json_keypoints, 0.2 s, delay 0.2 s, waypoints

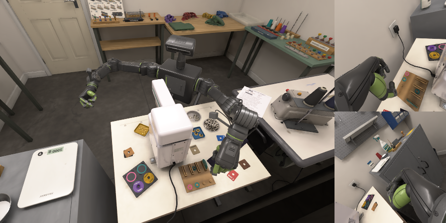R 584 -289 907, 35 92 -18, 94 -35 0, 0, tips 21 44 80, 17 48 125, 6 44 74, -10 40 66, -22 39 60. L 627 394 943, 3 -18 -98, -99 -13 -1, 17, tips 17 -25 107, 17 -69 108, 7 -44 74, -10 -40 66, -22 -39 60. Base. Camera 942 324 1515, -62 -27 -73, -44 89 4
{"right": {"points": [542.5, -399.4, 928.3, 574.7, -285.3, 907.0, 593.4, -292.3, 906.9], "thumb": [21.0, 44.3, 80.2], "index": [17.4, 48.1, 124.6], "middle": [6.0, 43.6, 74.5], "ring": [-10.1, 40.3, 66.3], "little": [-22.4, 38.6, 59.6]}, "left": {"points": [622.7, 415.0, 1061.3, 608.3, 391.2, 943.2, 644.8, 396.1, 943.5], "thumb": [16.8, -24.7, 106.7], "index": [17.2, -69.1, 107.8], "middle": [6.5, -43.8, 74.2], "ring": [-9.8, -40.1, 66.2], "little": [-21.6, -39.3, 60.0]}, "base": [0.0, 0.0, 0.000]}

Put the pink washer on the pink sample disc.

{"right": {"points": [542.1, -399.3, 929.3, 574.2, -285.3, 907.4, 592.9, -292.4, 907.3], "thumb": [20.5, 44.3, 80.4], "index": [17.4, 48.0, 125.0], "middle": [6.1, 43.3, 75.3], "little": [-22.4, 38.6, 59.5]}, "left": {"points": [657.6, 398.0, 1000.3, 640.6, 371.2, 883.2, 676.3, 373.8, 882.9], "thumb": [17.5, -24.9, 106.9], "index": [17.2, -68.8, 108.1], "middle": [6.5, -43.8, 74.3], "little": [-21.4, -39.4, 60.1]}, "base": [0.3, 0.2, 0.000]}
